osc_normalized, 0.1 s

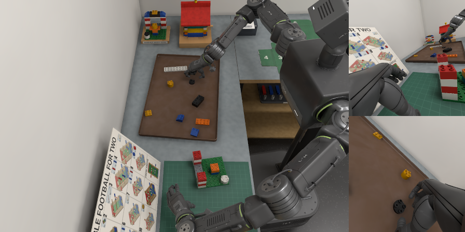R 418 -402 37, 0 -1 -100, 96 -29 0, 28, tips 13 11 91, 13 67 91, 5 36 62, -9 34 55, -18 33 50. L 577 228 66, -28 -51 -81, -56 78 -30, 81, tips 13 10 103, 18 -89 104, 3 -90 105, -11 -90 102, -24 -88 86. Base. Camera 626 634 1093, -5 -61 -79, -99 14 -5

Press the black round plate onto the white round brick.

[0.035, -0.010, -0.067, 0.000, 0.000, -0.007, 0.31, 0.000, 0.000, 0.000, 0.000, 0.000, 0.000, 0.000, 0.000, 0.000, 0.000, 0.000, 0.000, 0.000, 0.000, 0.000, 0.000, 0.000, 0.000, 0.000, 0.000, 0.000, -1.00, 0.000, 0.000, 0.000, 0.000, 0.000, 0.000, 0.000, 0.000, 0.000, 0.000, 0.000, 0.000, 0.000, 0.000, 0.000, 0.000, 0.000, 0.000]
